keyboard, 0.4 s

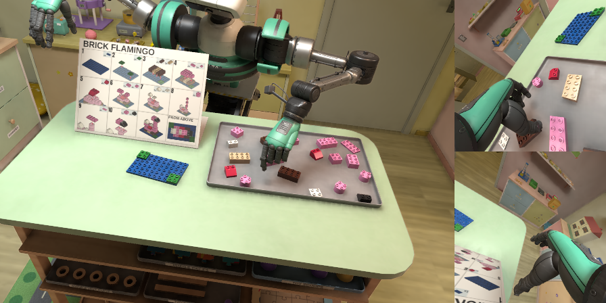R -454 393 965, 0 100 0, -29 0 -96, 96, tips 15 -12 123, 21 106 124, 4 106 125, -13 107 122, -28 104 102. L 175 641 754, 0 100 0, 59 0 81, 38, tips 15 -10 125, 15 -83 125, 6 -43 74, -10 -40 66, -21 -39 59. Base. Camera 1499, 5 63 77, 100 -7 0

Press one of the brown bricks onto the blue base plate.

L> d51 f12 s6 q9 x1
